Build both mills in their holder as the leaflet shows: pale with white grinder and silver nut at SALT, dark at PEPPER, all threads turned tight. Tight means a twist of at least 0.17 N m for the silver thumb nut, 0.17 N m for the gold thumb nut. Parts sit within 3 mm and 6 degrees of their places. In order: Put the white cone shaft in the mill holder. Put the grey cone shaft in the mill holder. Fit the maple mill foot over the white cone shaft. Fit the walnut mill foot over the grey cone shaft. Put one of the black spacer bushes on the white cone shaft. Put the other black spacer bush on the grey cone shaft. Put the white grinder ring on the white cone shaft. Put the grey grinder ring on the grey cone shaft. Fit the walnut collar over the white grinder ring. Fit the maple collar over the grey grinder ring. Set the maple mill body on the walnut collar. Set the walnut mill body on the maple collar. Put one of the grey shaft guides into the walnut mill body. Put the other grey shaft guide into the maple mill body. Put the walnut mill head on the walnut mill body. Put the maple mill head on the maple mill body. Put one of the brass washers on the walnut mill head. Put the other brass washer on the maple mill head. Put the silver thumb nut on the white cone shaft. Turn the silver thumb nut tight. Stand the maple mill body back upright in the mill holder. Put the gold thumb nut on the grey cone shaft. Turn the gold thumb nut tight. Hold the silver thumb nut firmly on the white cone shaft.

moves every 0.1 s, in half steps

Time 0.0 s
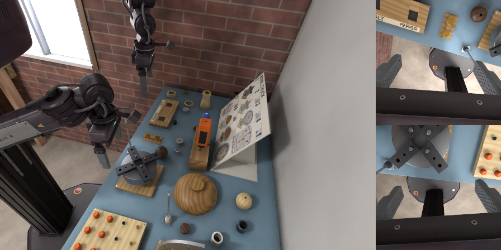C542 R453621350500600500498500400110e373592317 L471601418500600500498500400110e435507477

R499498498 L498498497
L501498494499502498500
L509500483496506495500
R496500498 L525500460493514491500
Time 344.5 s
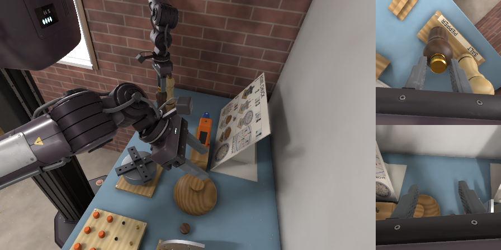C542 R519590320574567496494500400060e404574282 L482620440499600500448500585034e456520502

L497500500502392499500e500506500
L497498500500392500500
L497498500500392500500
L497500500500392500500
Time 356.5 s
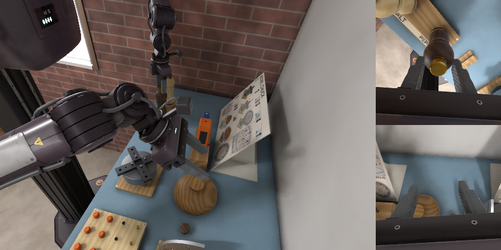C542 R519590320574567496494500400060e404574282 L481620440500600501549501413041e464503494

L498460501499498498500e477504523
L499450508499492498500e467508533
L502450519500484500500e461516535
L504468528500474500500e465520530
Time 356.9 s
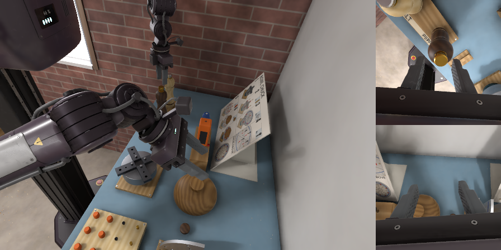C542 R519590320574567496495500400060e404574282 L482610443501600500556500417041e456505501

L504488535500468500500e471516525
L507498538500464500500
L507502538500464500500
L505500536500466500500
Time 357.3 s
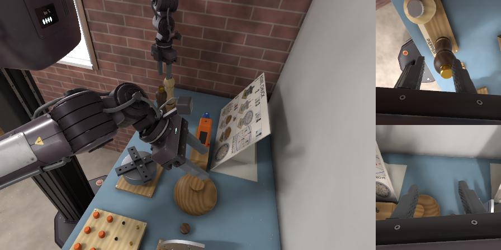C542 R519590320574567496494500400060e404574282 L484610451500600500577500436041e448508507

L505498536500466500500
L505500536500466500500
L507500535500464500500
L507500535500464500500
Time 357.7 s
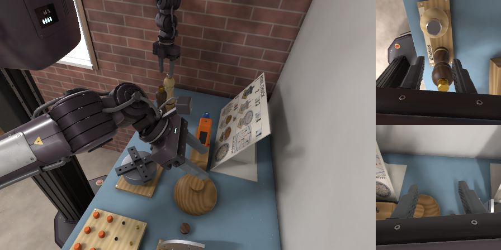C542 R519590320574567496494500400060e404574282 L486610460500600500591500459041e442510510

L505500536500466500500
L505500536500466500500
L505498536502466499500
L504498532502470499500
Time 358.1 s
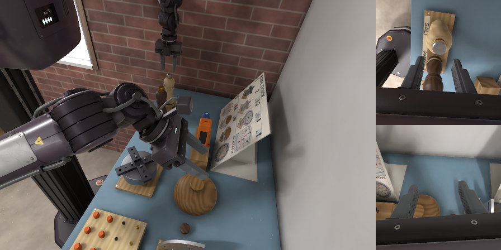C542 R519590320574567496494500400060e404574282 L488610468500600500599500484041e437512512

L504500525500466500500
L501500514500438500500
L498498504500408500500
L497498500500396500500
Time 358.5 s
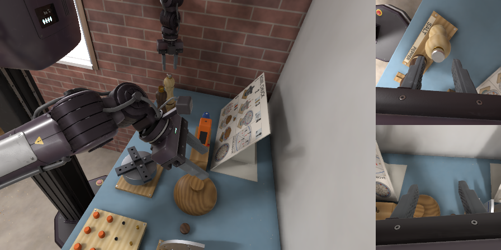C542 R519590320574567496494500400060e404574282 L488610471500600500592500538041e435513513

L499498498500400500500
L499498498502438499500
hold
L496498498500498500500
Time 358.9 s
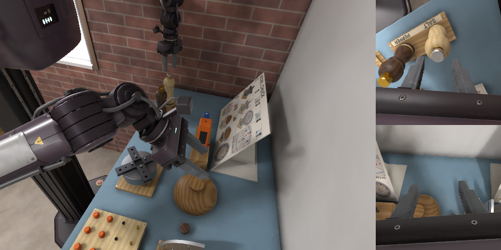C542 R519590320574567496494500400060e404574282 L488610471500600500572500570041e435514513

hold
L499500498
L499512498
L497524500
L496530498
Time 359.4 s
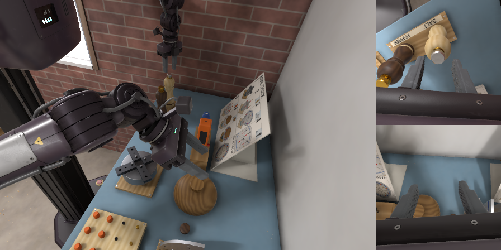C542 R519590320574567496494500400060e404574282 L488613471500600500572500570041e436514513

L498534497
L499530498
L497520500
L497508500
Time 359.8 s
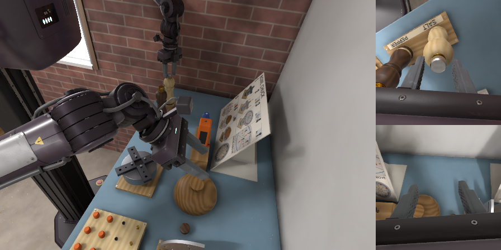C542 R519590320574567496494500400060e404574282 L488620470500600500572500570041e438515512

hold
hold
L497498500500500500492
hold
hold
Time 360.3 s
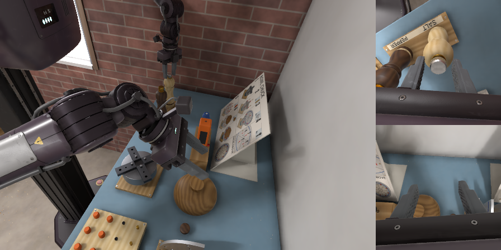C542 R519590320574567496494500400060e404574282 L488620471500600500572500570041e438515512

hold
L499498498500500500492
hold
L497500500500500500492
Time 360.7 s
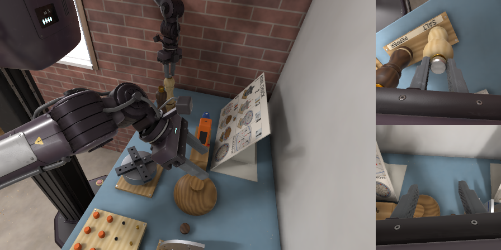C542 R519590320574567496494500400060e404574282 L488620470500600500572500570025e438515512

hold
hold
hold
L497500500500524500492
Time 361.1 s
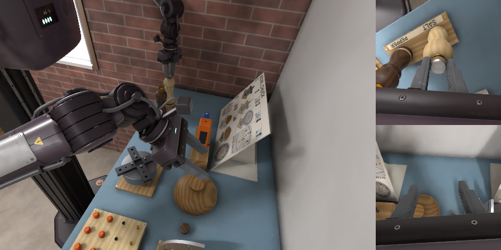C542 R519590320574567496494500400060e404574282 L488620471500600500574500568024e438515512

L497500500500566500500
L496500498500596500500
L496500498500606500500
L497500500500606500500
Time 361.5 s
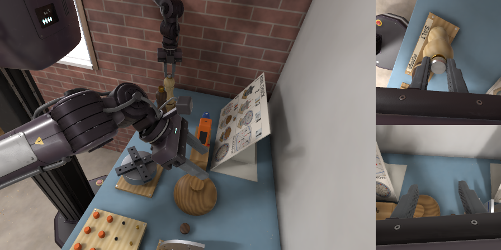C542 R519590320574567496494500400060e404574282 L488620471500600500600500504025e438515512

L499502498500606500500
L499502498500582500500
L497500500500540500500
L497500500
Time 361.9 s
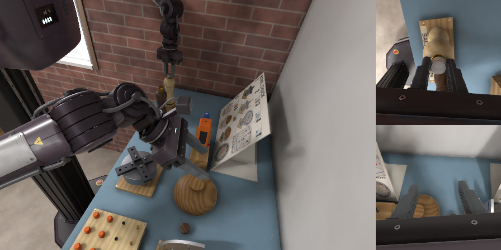C542 R519590320574567496494500400060e404574282 L488620471501600500591500458024e438515512

hold
hold
L497500500500500500512
hold
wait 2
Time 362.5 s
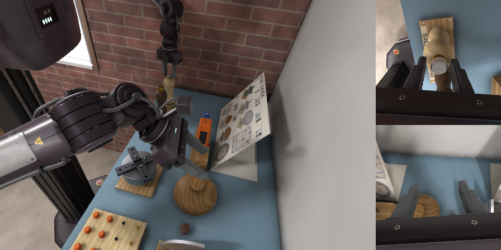C542 R519590320574567496494500400060e404574282 L488620471500600500591500458036e438515512

hold
L499498498
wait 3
L497498500500454500500
L497498500500408500500
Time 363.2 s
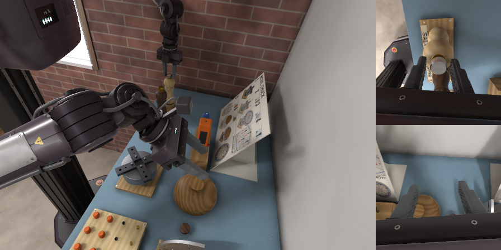C542 R519590320574567496494500400060e404574282 L488620471500600500596500472036e438516512

L497498500500392500500
L499496498500392500500e506498498
L499496498500392500500
L499498498500392500500
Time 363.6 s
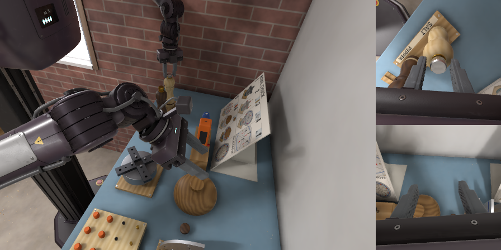C542 R519590320574567496494500400060e404574282 L488620470500600500586500552036e438516512

L496500498500392500500
L496498498502392499500
L497498500502392499500e504498499
L497498500499392498500
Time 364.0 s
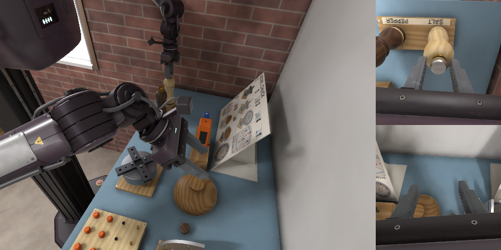C542 R519590320574567496494500400060e404574282 L488620471500600500519500598036e438517512

L499498498499392498500
L497500500500392500500
L499498498500392500500
L499498498500390500500
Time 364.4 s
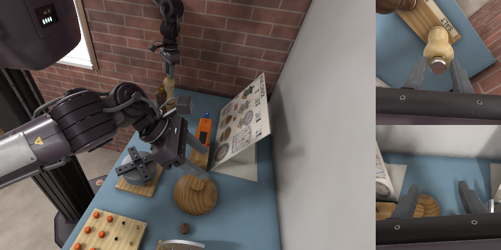C542 R519590320574567496494500400060e404574282 L488620470500600500439500580036e437518513

L497498500500392500500e508498497
L497498500500392500500
L499498498500392500500
L496500498500392500500
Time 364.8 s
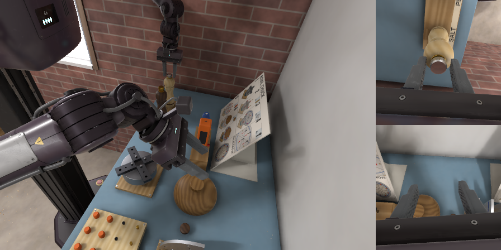C542 R519590320574567496494500400060e404575283 L488620470500600500400500508036e437518513

L497498500500392500500
L497498500500392500500
L497498500500392500500e508498497
L499498498500392500500
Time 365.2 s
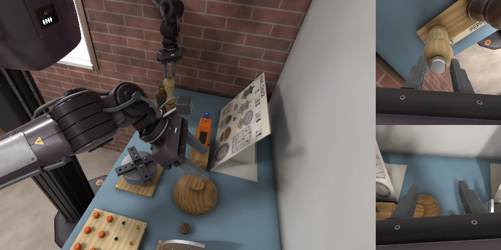C542 R519590320574567496494500400060e404575283 L488620471500600500420500440036e436519513

L499498498500392500500
L496500498500400500500
L497498500500438500500
L497498500500478500500
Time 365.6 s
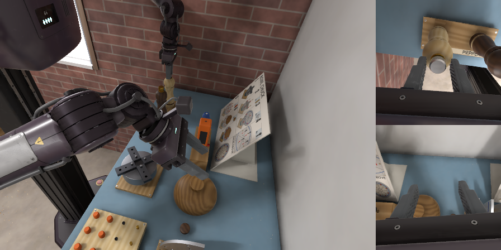C542 R519590320574567496494500400060e404575283 L488620470500600500487500401036e436519513

hold
L499498498500500500492
hold
hold
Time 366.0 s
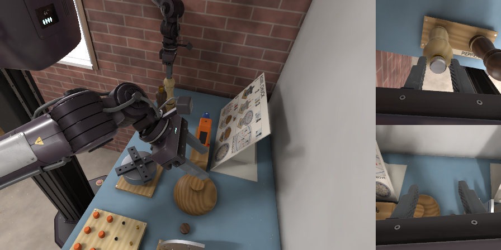C542 R519590320574567496494500400060e404575283 L488620470500600500489500401036e436519513

hold
hold
L497500500500502500492
hold
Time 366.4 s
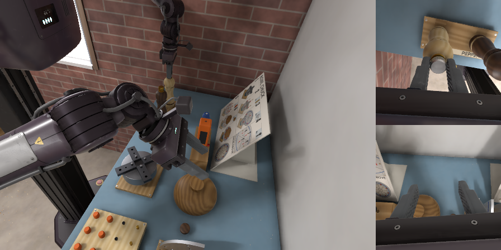C542 R519590320574567496494500400060e404574283 L488620471500600500488500401025e436519513

hold
L497500500502508499500
L497500500500546500492
L497500500500588500500
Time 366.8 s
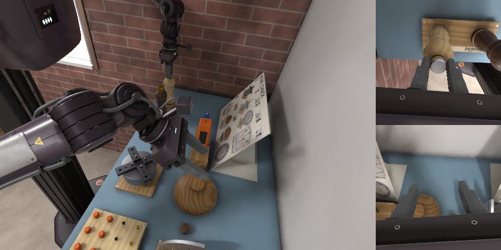C542 R519590320574567496494500400060e404574282 L488620471500600500464500407024e436520513

L499500498500606500500e508494497
L498502497500610500500
L499502498500610500500
L497502500500610500500
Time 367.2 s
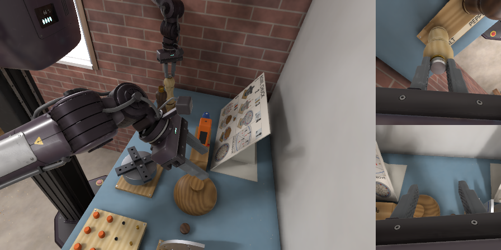C542 R519590320574567496494500400060e404574282 L488620470500600500407500463025e437519513

L497502500500610500500
L497502500500610500500e508494497
L497502500500612500500
L496502498500612500500
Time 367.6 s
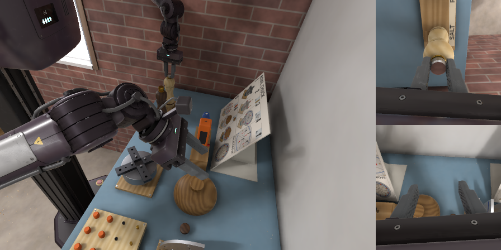C542 R519590320574567496494500400060e404574282 L488620470500600500411500545024e437518512

L496502498500610500500
L497502500500610500500
L497500500500610500500e509492495
L497500500500610500500
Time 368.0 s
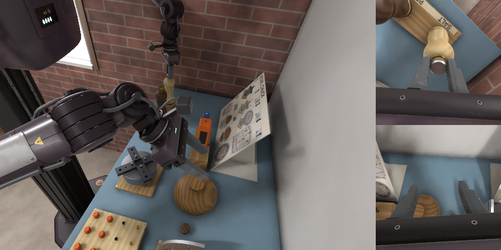C542 R519590320574567496494500400060e404574282 L488621470500600500473500596024e438517512

L497500500500612500500
L496500498500612500500
L496500498500610500500
L497500500500610500500
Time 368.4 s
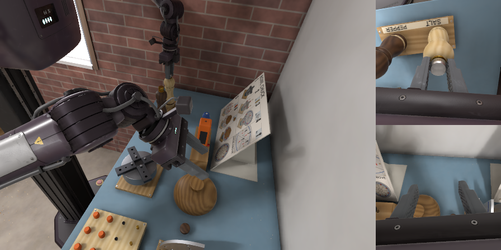C542 R519590320574567496494500400060e404574282 L488621470500600500553500585025e438517512

L499500498500610500500e508492497
L499500498500612500500
L499500498500612500500
L497500500500610500500
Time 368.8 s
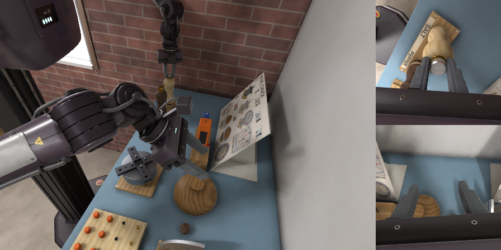C542 R519590320574567496494500400060e404574282 L488621470500600500599500516025e438516512

L497498500500610500500
L497498500500602500500
L497498500500564500500
L497498500500524500500
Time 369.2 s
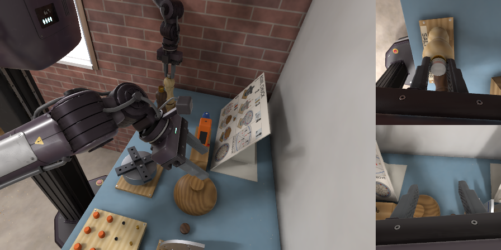C542 R519590320574567496494500400060e404574282 L488621471500600500591500459025e438516512

hold
hold
L499498498500502500500
L498498497500506500500
L496498498500508500500
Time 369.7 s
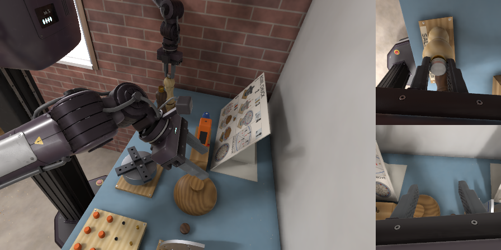C542 R519590320574567496494500400060e404574282 L488621470500600500590500456024e438516512

L497498500500508500500
L497498500500508500500
hold
L499498498500504500500
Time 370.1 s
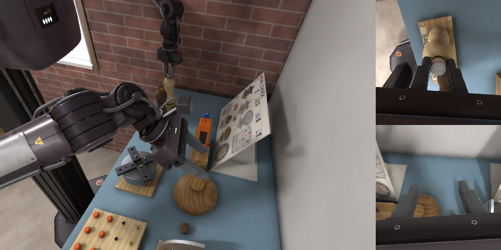C542 R519590320574567496494500400060e404574282 L488621471500600500588500452024e438516512

hold
hold
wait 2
L497498500502500499517
hold
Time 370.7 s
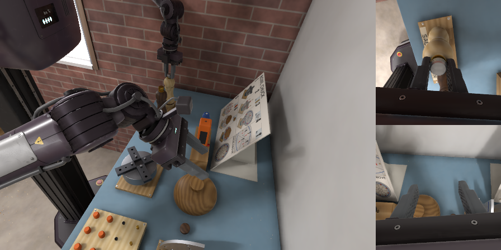C542 R519590320574567496494500400060e404574282 L488621471500600500588500452024e438516512

hold
hold
hold
hold
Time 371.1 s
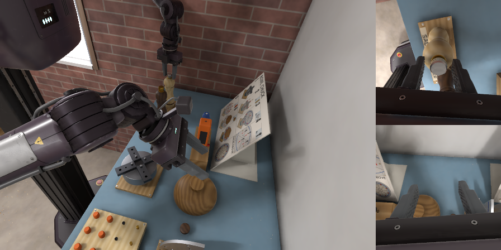C542 R519590320574567496494500400060e404574282 L488621471500600500588500452041e438516512

L497492500
L499478498
L499458498
L503438500500498500500
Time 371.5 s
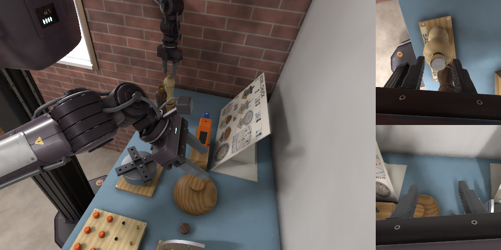C542 R519590320574567496494500400060e404574282 L488616471500600500588500452041e436515513

L514432505500490500500
L529436511500480500500
L534448511501478502500
L530462510501482502500
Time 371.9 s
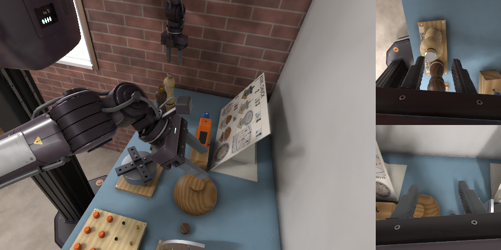C542 R519590320574567496494500400060e404574282 L494602473500600500593500463041e436513513

L518478507500488500500
L504490502
hold
hold
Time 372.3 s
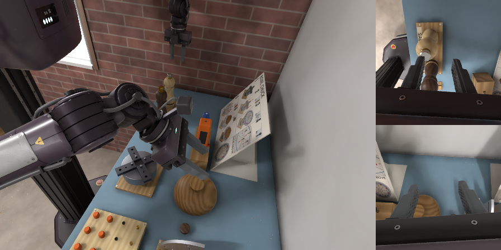C542 R519590320574567496494500400060e404574282 L497600474500600500595500468041e437512512

hold
hold
hold
hold
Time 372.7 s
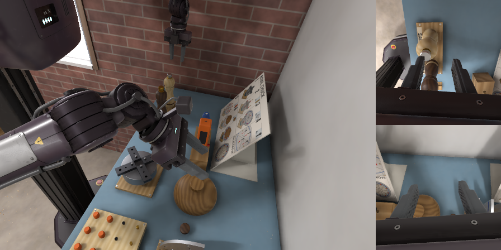C542 R519590320574567496494500400060e404574282 L497600474500600500595500468041e437512512

hold
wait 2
L499498498
hold
hold
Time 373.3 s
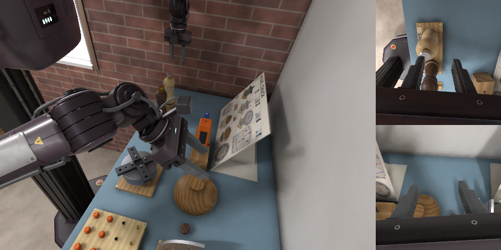C542 R519590320574567496494500400060e404574282 L497600474500600500595500467041e437512512

hold
hold
hold
hold
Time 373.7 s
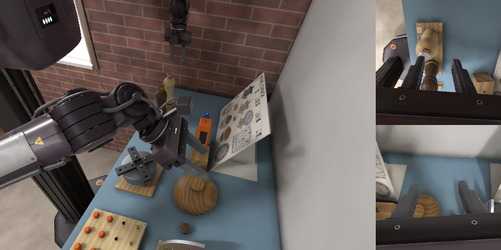C542 R519590320574567496494500400060e404574282 L497600473500600500595500467041e437512512

done
